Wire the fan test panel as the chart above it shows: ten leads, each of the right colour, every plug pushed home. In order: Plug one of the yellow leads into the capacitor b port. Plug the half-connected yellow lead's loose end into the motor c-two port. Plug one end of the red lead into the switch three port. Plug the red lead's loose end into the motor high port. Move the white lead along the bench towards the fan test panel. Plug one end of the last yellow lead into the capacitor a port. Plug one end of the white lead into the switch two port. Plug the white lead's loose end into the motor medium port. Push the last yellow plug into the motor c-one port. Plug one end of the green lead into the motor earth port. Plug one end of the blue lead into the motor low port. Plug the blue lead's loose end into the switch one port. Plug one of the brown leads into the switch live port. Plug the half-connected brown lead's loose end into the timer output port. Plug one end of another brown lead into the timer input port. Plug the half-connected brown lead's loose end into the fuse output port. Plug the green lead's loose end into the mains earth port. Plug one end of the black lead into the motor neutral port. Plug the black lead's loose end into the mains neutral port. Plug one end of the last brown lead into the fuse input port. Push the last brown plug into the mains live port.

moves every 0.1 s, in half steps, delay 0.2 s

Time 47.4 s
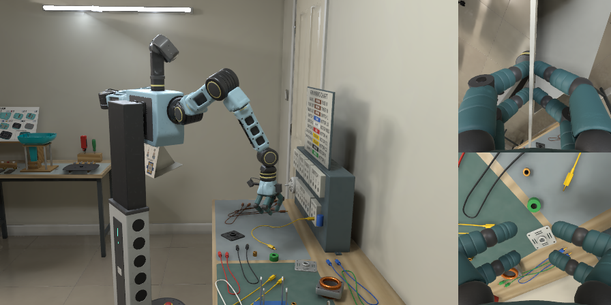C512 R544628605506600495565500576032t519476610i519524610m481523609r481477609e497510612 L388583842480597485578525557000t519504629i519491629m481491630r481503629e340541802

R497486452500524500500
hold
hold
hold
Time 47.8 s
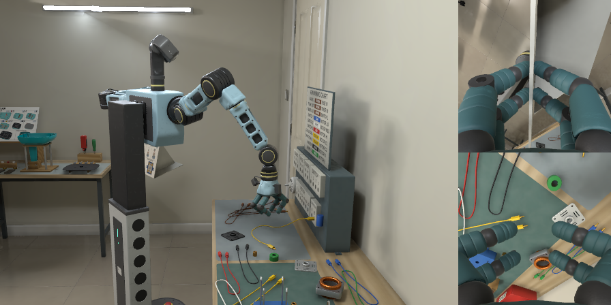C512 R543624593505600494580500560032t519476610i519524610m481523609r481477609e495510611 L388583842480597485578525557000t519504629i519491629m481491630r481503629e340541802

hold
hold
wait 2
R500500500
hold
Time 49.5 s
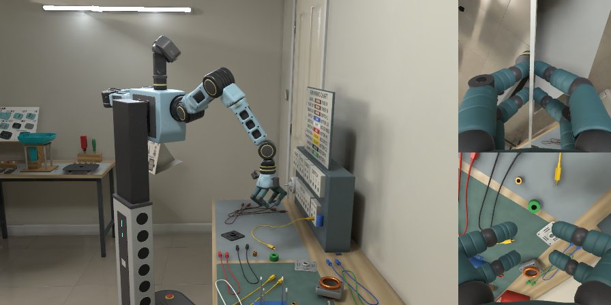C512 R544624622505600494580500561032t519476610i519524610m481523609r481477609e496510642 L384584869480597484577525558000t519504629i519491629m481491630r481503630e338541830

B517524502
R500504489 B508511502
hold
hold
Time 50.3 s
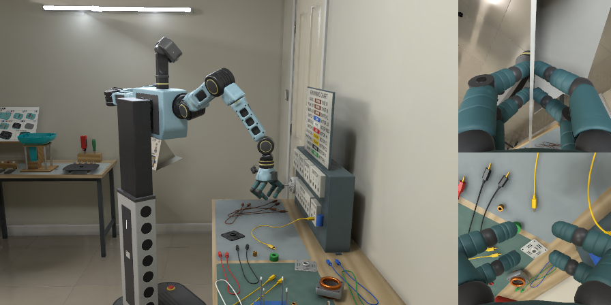C512 R544625637505600494579500561032t519476610i519524610m481523609r481477609e496510655 L382582882480597485577525559000t519504629i519491629m481491630r481503630e336541842

hold
hold
hold
hold
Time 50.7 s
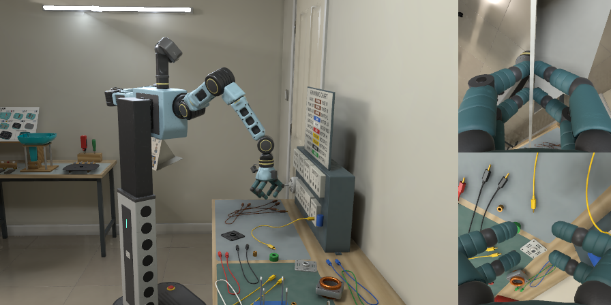C512 R544624638505600493579500561032t519476610i519524610m481523609r481477609e496510655 L382583884480597484577525559000t519504629i519491629m481491630r481503630e336541842

hold
hold
R498514499
R499532497
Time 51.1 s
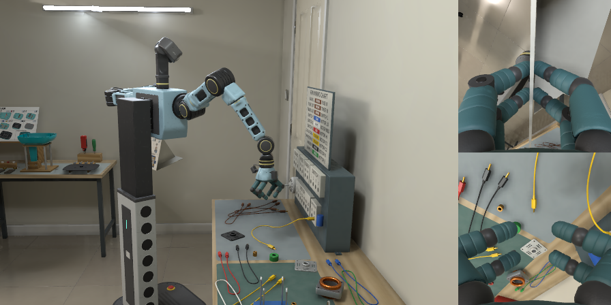C512 R544624638505600494579500561032t519476610i519524610m481523609r481477609e496510655 L382583883480597484577525559000t519504629i519491629m481491630r481503630e336541842

R500562496
R502588494500502500500
R502618494
R502636494
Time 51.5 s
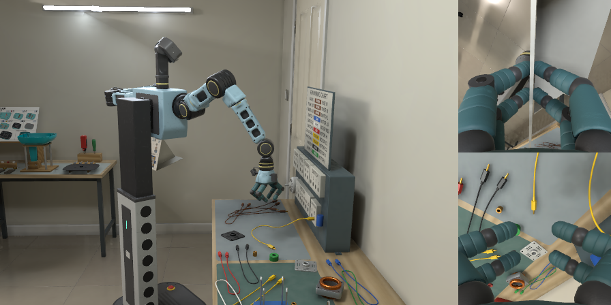C512 R544630638505600494579500561032t519476610i519524610m481523609r481477609e499516654 L382583884480597484577525559000t519504629i519491629m481491630r481503630e336541842

R501642496501502498500
R500632496
R499608497499502497500
R497582497
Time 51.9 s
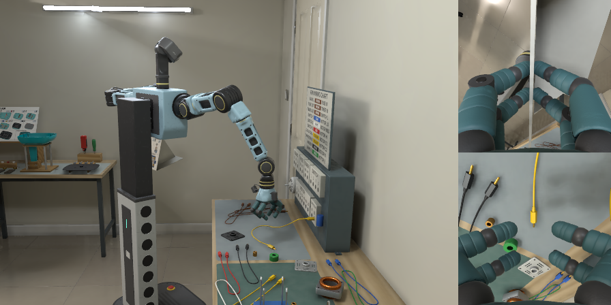C512 R545651637504600494580500560032t519476610i519524610m481523609r481477609e505534654 L382583883480597484577525559000t519504629i519491629m481491630r481503630e336541842

R497550497
hold
hold
hold
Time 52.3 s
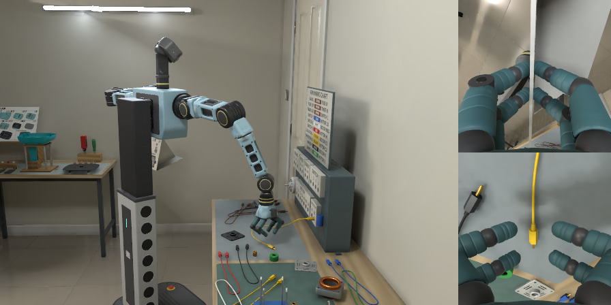C512 R545664637505600494580500560032t519476610i519524610m481523609r481477609e507543654 L382583883480597484577525559000t519504629i519491629m481491630r481503630e336541842

hold
R501514496500502500500t500505500i500495500m500495500r500505500
R504530495
R505546493t500505500i500495500m500495500r500505500
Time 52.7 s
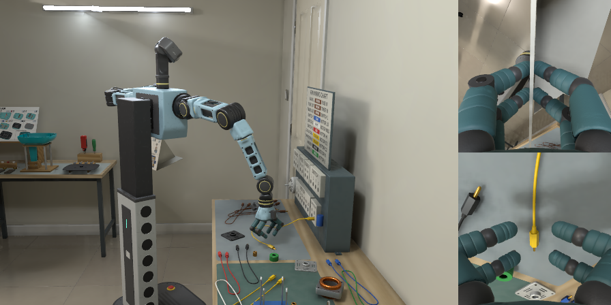C512 R545665636505600494580500560030t519477609i519523610m481523609r481477609e507544654 L382583883480597484577525559000t519504629i519491629m481491630r481503630e336541842

R504552495t500505500i500495500m500495500r500505500
R501546496t500502499i500497499m500497499r500503499
R499536497t500503500i500497500m500497500r500503500
Rt500503498i500496498m500496498r500504498
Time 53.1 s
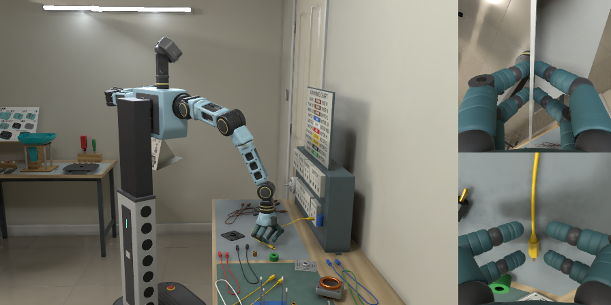C512 R546672636505600494581500559018t519483609i519517609m481517609r481483609e507552656 L382583883480597484577525559000t519504629i519491629m481491630r481503630e336541842

Rt500505500i500495500m500496500r500504500
Rt500505500i500495500m500495500r500504500
Rt500504501i500496501m500496501r500504501
Rt500504501i500496501m500496501r500504501
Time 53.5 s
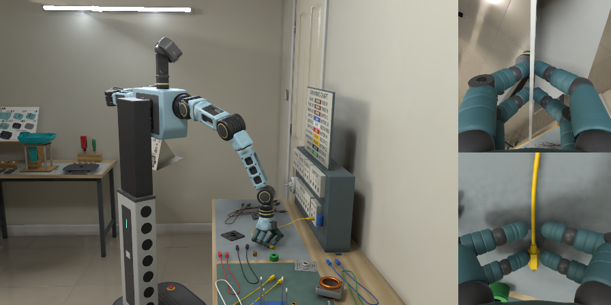C512 R546675636505600494581500559009t519488609i519513609m481513609r481487608e507555657 L382583883480597484577525559000t519504629i519491629m481491630r481503630e336541842

Rt500505500i500495500m500501500r500499500
Rt500505500i500495500m500501500r500499500
Rt500505500i500495500
Rt500505500i500495500
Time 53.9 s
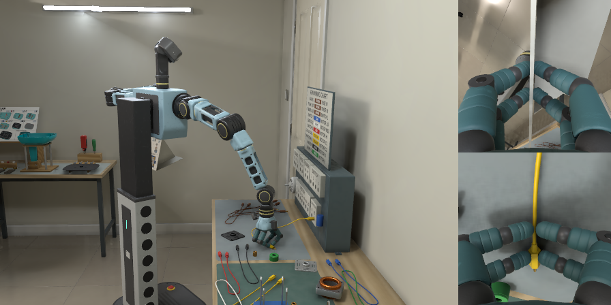C512 R546674636505600494581500559000t519493609i519508609m481512609r481488609e507555656 L382583884480597484577525559000t519504629i519491629m481491630r481503630e336541842

Rt500506500i500494500
Rt500502497i500496497m500497498r500503498
Rt500505495i500493494m500493496r500507496
Ri500492493m500492496r500507496
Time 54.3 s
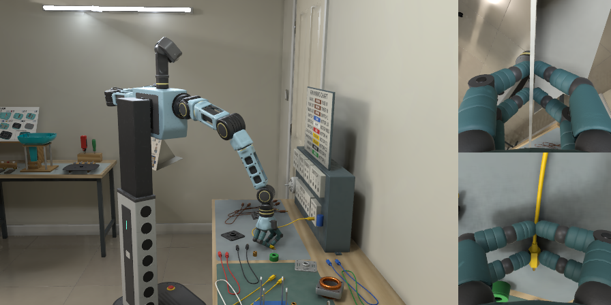C512 R546674636505600494581500559000t519495611i519508611m481512609r481488609e507554656 L382583884480597484577525559000t519504629i519491629m481491630r481503630e336541842

Rt500505497i500493496m500495498r500504498
Rt500505497i500493496r500505498
Ri500492495m500495497r500506497
Rt500506496m500494496
Ri500491494r500507496
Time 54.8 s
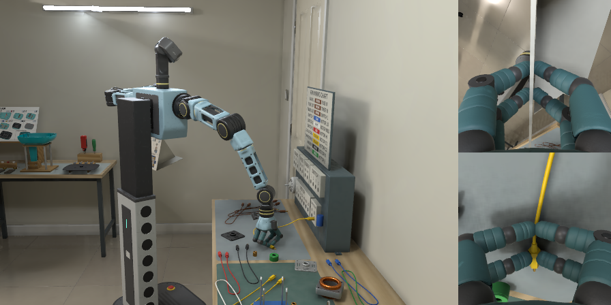C512 R546674636505600494581500559000t519495610i519508610m481509609r481490608e507554656 L382583884480597484577525559000t519504629i519491629m481491630r481503630e336541842

Rt500506495i500490493m500493495r500507495
R500494500t500507495m500492495r500508495
R500480500i500489492m500492494r500508494
R501452498m500491494r500509494
R501420498
R499386502
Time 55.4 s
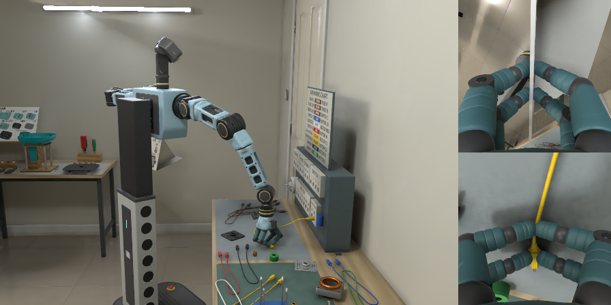C512 R546673636505600494581500559000t519495610i519507610m481509609r481490608e507551656 L382583883480597484577525559000t519504629i519491629m481491630r481503630e336541842

R498360510500498500500
R497348526501490503500e472360494
R495350549501480503500e465362502
R493366576501468503500
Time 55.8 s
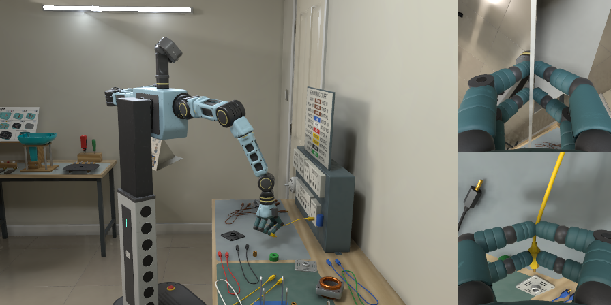C512 R546655636506600493580500560000t519495610i519507610m481509609r481490609e505532654 L382583883480597484577525559000t519504629i519491629m481491630r481503630e336541842

R493386600501458503500
R492410619503450503500
R494428630503446503500
R494444636503442503500
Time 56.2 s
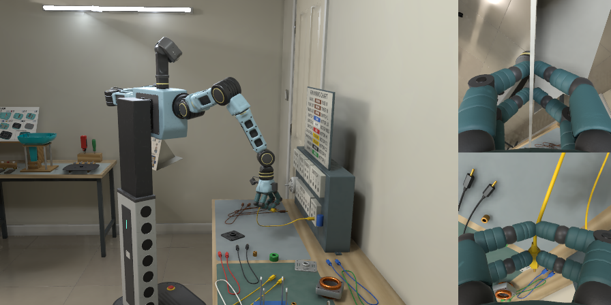C512 R545634648506600494569500572000t519495610i519507610m481509609r481490609e501513657 L382583883480597485577525559000t519504629i519491629m481491630r481503630e336541842

R494454641503440503500
R496464642503440503500
R500472643503440503500
R509484642501440503500e525514514
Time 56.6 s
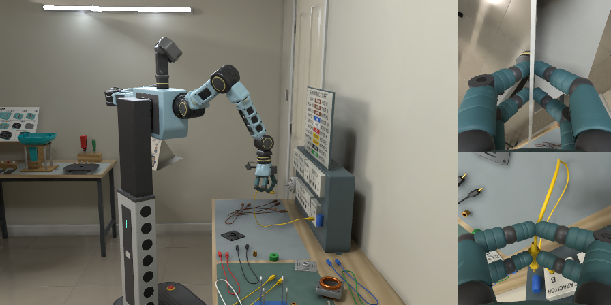C512 R545625670506600496543501590000t519495610i519507610m481509609r481490609e502505662 L382583884480597484577525559000t519504629i519491629m481491630r481503630e336541842

R518498641501440503500e538538508
R535528628502446501500
R553560609504454501500
R557576577504468501500
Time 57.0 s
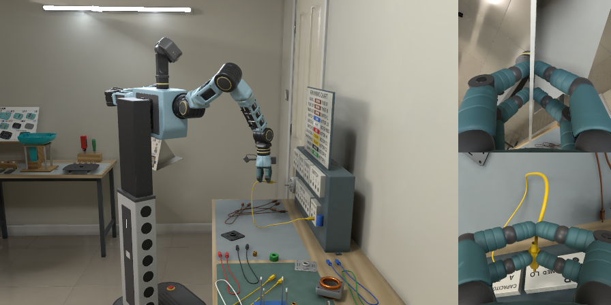C512 R546623693505600498512502599000t519495610i519507610m481509609r481490609e507510664 L382583884480597484577525559000t519504629i519491629m481491630r481503630e336541842

R551572540
R541562517
R536554501501498496500
R534552494501502496500e443698459
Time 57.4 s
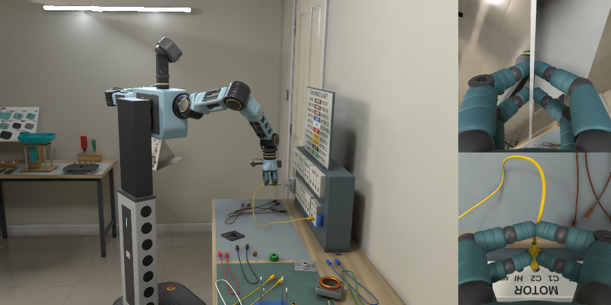C512 R555633705504600500494501600000t519495610i519507610m481509609r481490609e513532661 L383583884480597484577525559000t519504629i519491629m481491630r481503630e336541842

R540556489e444696485
R558570494
R573576506
R576560513
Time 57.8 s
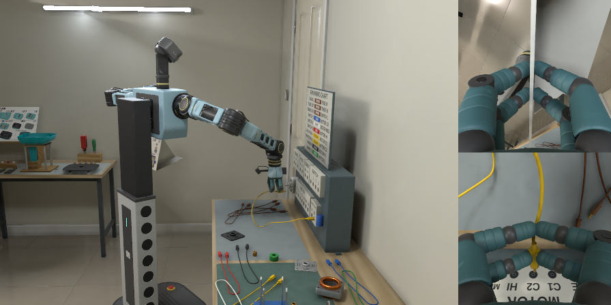C512 R561641705505600501494500600000t519495610i519507610m481509609r481490609e506561657 L382583883480597484577525559000t519504629i519491629m481491630r481503630e336541842

R563536513
R540514508
hold
hold
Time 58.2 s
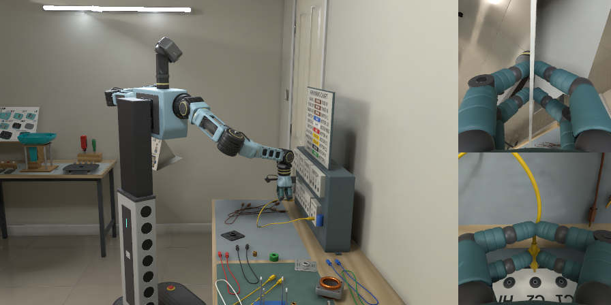C512 R573650706504600501495500600000t519495610i519507610m481509609r481490609e508574667 L383583884480597484577525559000t519504629i519491629m481491630r481503630e336541842

R501500498
hold
hold
hold
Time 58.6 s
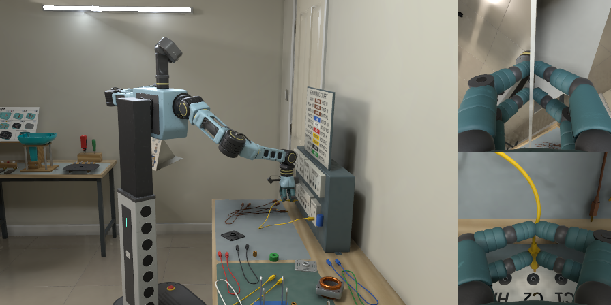C512 R574651706505600500494500600000t519495610i519507610m481509609r481490609e508574668 L382583883480597484577525559000t519504629i519491629m481491630r481503630e336541842

hold
hold
R501500496
R506500496500502500500
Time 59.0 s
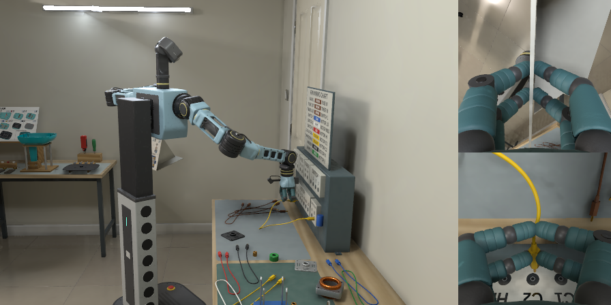C512 R574651706505600500494500600000t519495610i519507610m481509609r481490609e508574668 L382583884480597484577525559000t519504629i519491629m481491630r481503630e336541842

R510500497
R513500499
R513500499
R515500499
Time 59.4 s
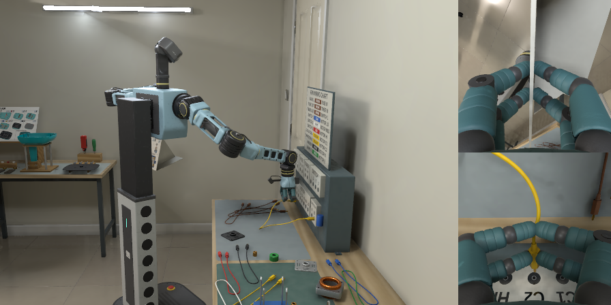C512 R575651706505600500495500600000t519495610i519507610m481509609r481490609e509575669 L382583884480597484577525559000t519504629i519491629m481491630r481503630e336541842

R513500499
R515498499
R515498499
R515498499
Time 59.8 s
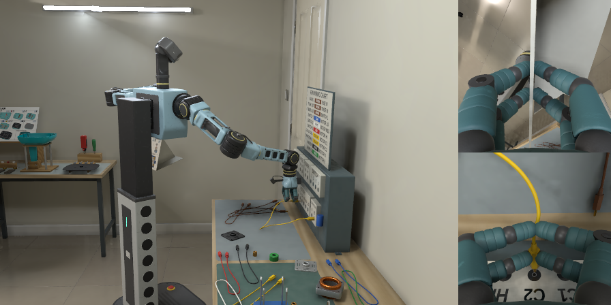C512 R578651706505600500495500600000t519495610i519507610m481509608r481490609e510576671 L382583884480597484577525559000t519504629i519491629m481491630r481503630e336541842

R515500499
R515500499
R517500500
R517500500
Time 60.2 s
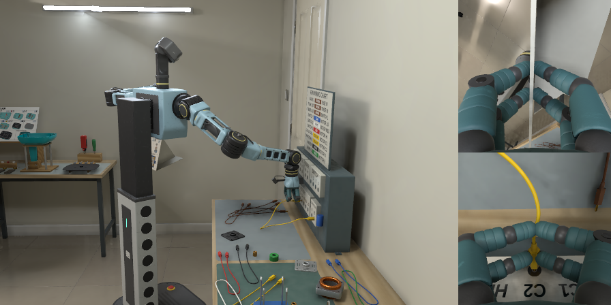C512 R580651706505600500495500600000t519495610i519507610m481509608r481490609e511576673 L382583884480597484577525559000t519504629i519491629m481491630r481503630e336541842

R517500500 Lt499483490i501535470m501538468r501468475
R520500499
R520500499
hold
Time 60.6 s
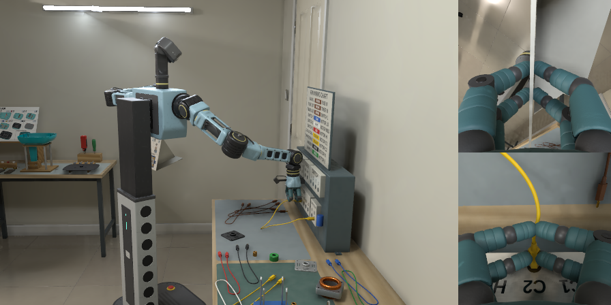C512 R581651706505600500495500600000t519495610i519507610m481509608r481490609e512577675 L382583884480597484577525559000t518504629i519492629m481491630r481503630e336541842

hold
Rt500507494
hold
hold
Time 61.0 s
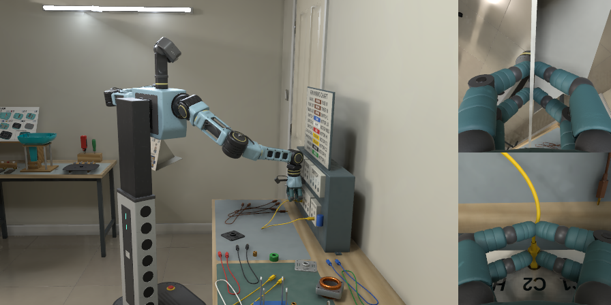C512 R582651706505600500495500600000t519495610i519507610m481509609r481490609e513577676 L381583884481597484577525559000t518504629i519492629m481491630r481503629e336541842

R504502500
R496502499t500503496i500493494m500495495r500506495
R494502498t500495498i500501497m500501498r500500498
R494498498t500490500i500508499m500507500r500495500
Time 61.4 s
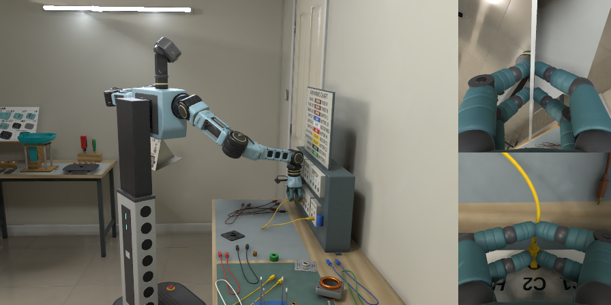C512 R582651706506600500495500600000t519495609i519507610m481509609r481490609e512577675 L381583883481597484577525559000t518504629i519492629m481491630r481503629e336541842

R496484499t500490500i500510500m500508501r500494501
R490470498i500508501m500507502r500494501
R462456494m500503501r500497501
R426454492t500494500i500506500m500506500r500494500
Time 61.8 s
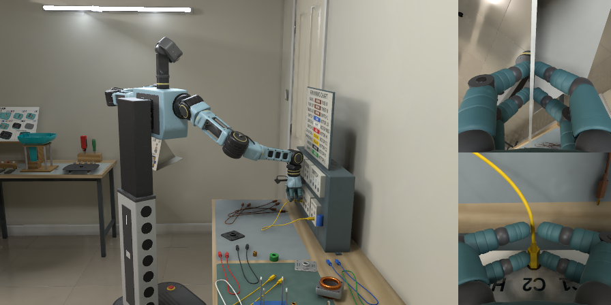C512 R582650707505600500495500600012t519485609i519514609m481515608r481485609e512576674 L383583884480597484576525559000t518504629i519492629m481491630r481503629e336541842

R392462487500500500500t500492500i500508500m500507500r500493500
R369472485
R371480486501494503500m500504500e480376428
R388486492502486505500e473416447
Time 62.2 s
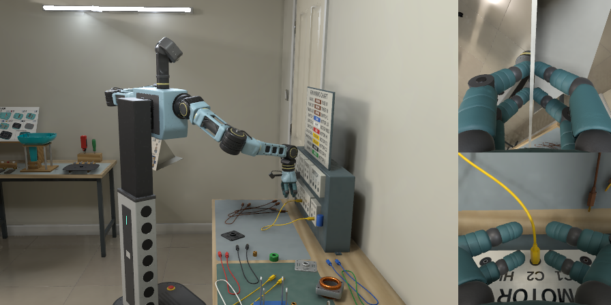C512 R571643705507600500496501600027t519478609i519521609m481521609r481479609e507565660 L382583884480597484577525559000t518504629i519492629m481491630r481503629e336541842

R409490492502478505500e451482458
R422490486500476504500
R425486472499472502500
R417478452500456500500e377556458
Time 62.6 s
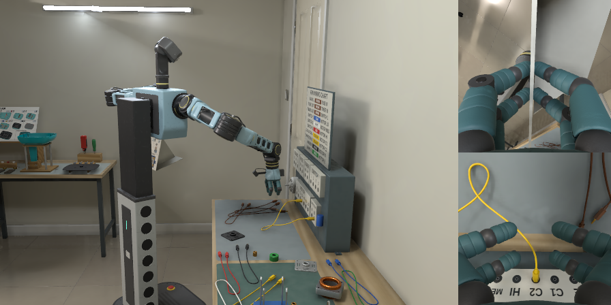C512 R554641704506600501488500599032t519476609i519524609m481524609r481477609e500557652 L382583884480597484577525559000t518504629i519492629m481491630r481503629e336541842

R407472434500436500500e346564462
R408466421501420498500e331560473
R412464414499410497500e335550490
R422464411499404497500e348544507
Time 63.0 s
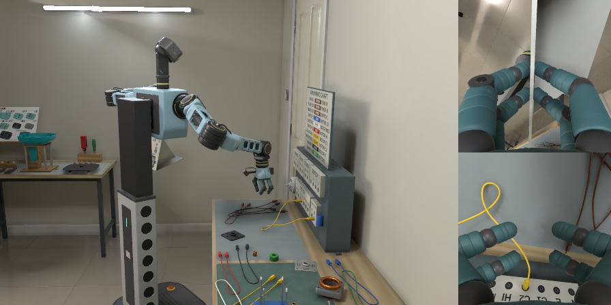C512 R541638697506600503463499593032t519476609i519524609m481524609r481477609e478566646 L382583884480597484577525559000t518504629i519492629m481491630r481503629e336541842

R428464411498400499500e362542521
R434464414498396499500e379542534
R437466417500398500500e397542541
R441468423500402500500e416538543
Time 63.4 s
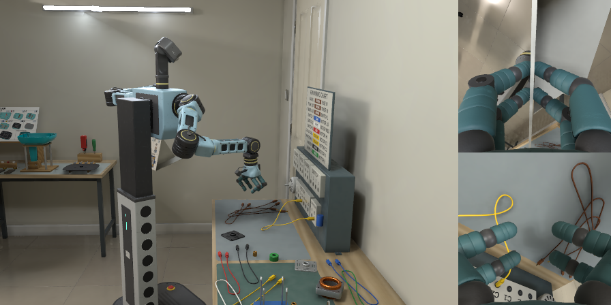C512 R529631684505600506422500562032t519476609i519524609m481524609r481477609e455573648 L382583884480597484577525559000t518504629i519492629m481491630r481503629e336541842

R449472432499412502500e437530536
R458478446499428502500e457512523
R472484462499448502500
R483490477
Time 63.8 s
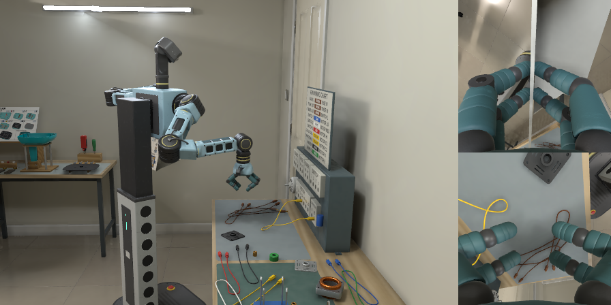C512 R520626672502600508401501515032t519476609i519524609m481524609r481477609e443578653 L382583883480597484577525559000t518504629i519492629m481491630r481503629e336541842

R492496488499486502500
hold
R499500497500498500500
hold
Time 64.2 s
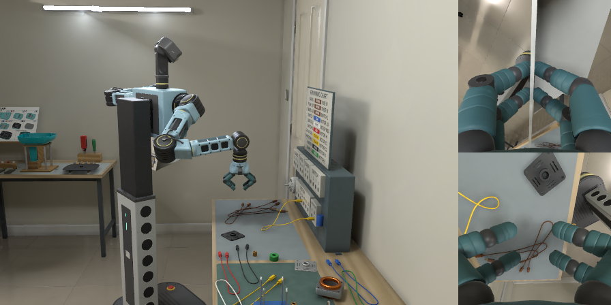C512 R517624669500600508400500498032t519476609i519524609m481524609r481477609e442577653 L382583883480597484577525559000t518504629i519492629m481491630r481503629e336541842

hold
hold
B497497500
B489491500
B479482499
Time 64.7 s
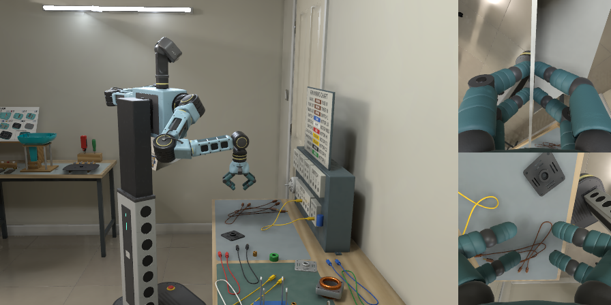C512 R516624669500600508400500497032t519476609i519524609m481524609r481477609e441577653 L382583884480597484577525559000t518504629i519492629m481491630r481503629e336541842

B470473499
B463466499
B457461499
R501502496 B453458499
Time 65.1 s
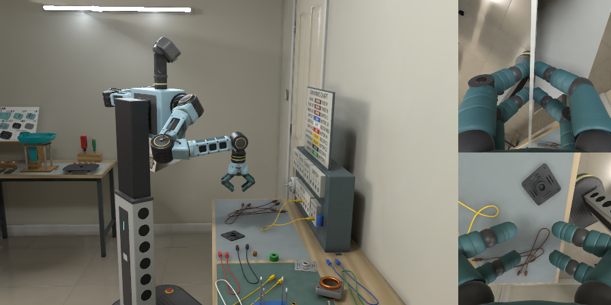C512 R514624657500600508400500497032t519476609i519524609m481524609r481477609e438577638 L380583872480597484577525559000t518504629i519492629m481491630r481503629e333541826

B451457499
B452458498
B455460498
B460464499
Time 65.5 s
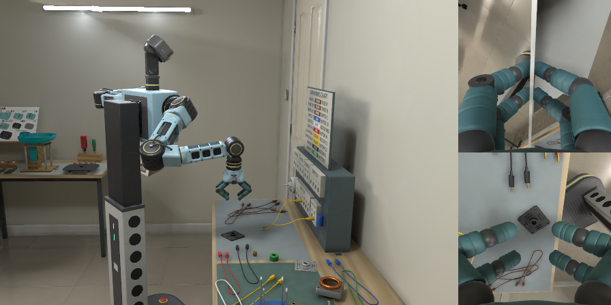C512 R509625629500600508400500497032t519476609i519524609m481524609r481477609e433577611 L376583845480597484577525559000t518504629i519492629m481491630r481503629e329541801

B467470500
B475478499
B485487499
Lt501482490i500534471
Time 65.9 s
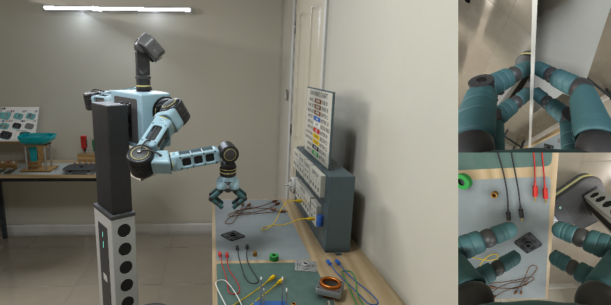C512 R505625607500600509400500498032t519476609i519524609m481524609r481477609e429577592 L372582823480597485577525559000t518504629i519492629m481491630r481503629e326541782

hold
hold
hold
hold
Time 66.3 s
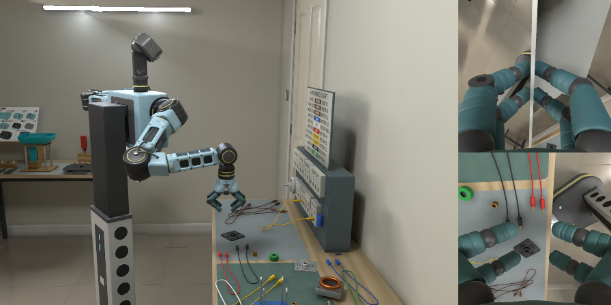C512 R504624605500600508400500498032t519476609i519524609m481524609r481477609e429577590 L372583821480597484577525558000t519504629i519492629m481491630r481503630e325541780

hold
hold
hold
hold
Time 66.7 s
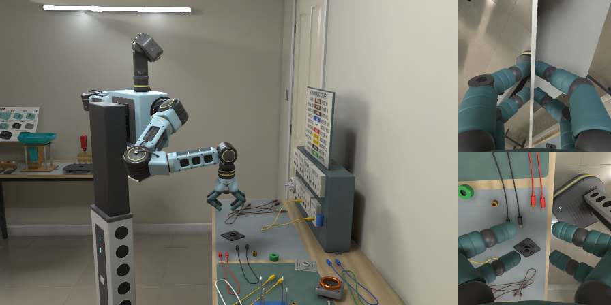C512 R504625605500600508400500498032t519476609i519524609m481524609r481477609e429577590 L372583821480597485577525558000t519504629i519492629m481491630r481503630e325541780

R502514501e500516511
R503532499e501530522
R503562499e498534527
R504588500e499530525
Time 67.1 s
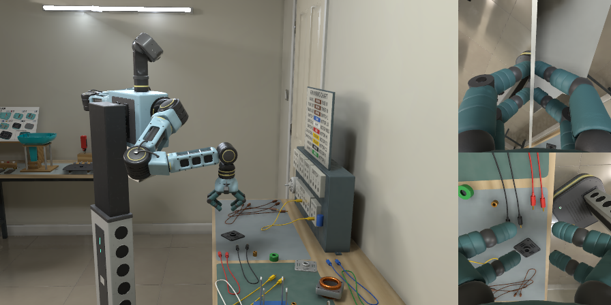C512 R504625605500600508400500498032t519476609i519524609m481524609r481477609e429578592 L372583821480597485577525558000t519504629i519492629m481491630r481503630e325541780

R506616502e502528522
R505636504e507530522
R505640504498498499500e512532524
R504632501
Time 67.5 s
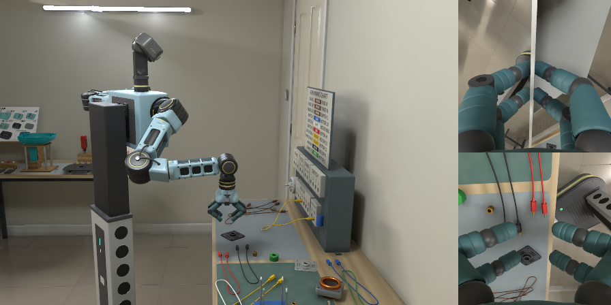C512 R505640605499600509400500498032t519476609i519524609m481524609r481477609e430583595 L372583821480597485577525558000t519504629i519492629m481491630r481503630e325541780

R504608501
R504582501
R502550501
R500526500
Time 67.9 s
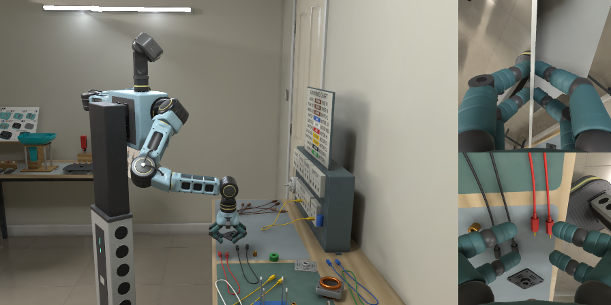C512 R505660606499600508400499497032t519476609i519524609m481524609r481477609e432588599 L372583821480597485577525558000t519504629i519492629m481491630r481503630e325541780

hold
hold
hold
hold
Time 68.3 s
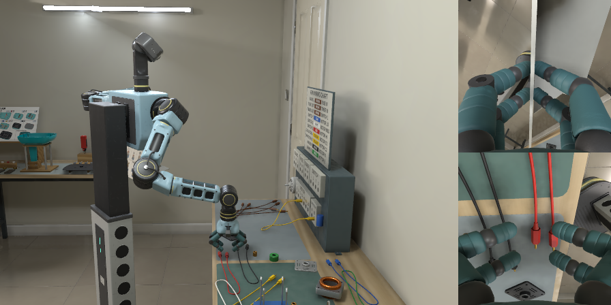C512 R506664606500600508400500497032t519476609i519524609m481524609r481477609e433589599 L372583821480597485577525558000t519504629i519492629m481491630r481503630e325541780

hold
hold
R503500499
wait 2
Rt500512500i500488500m500488500r500511500
Rt500502500i500497499m500497499r500503499
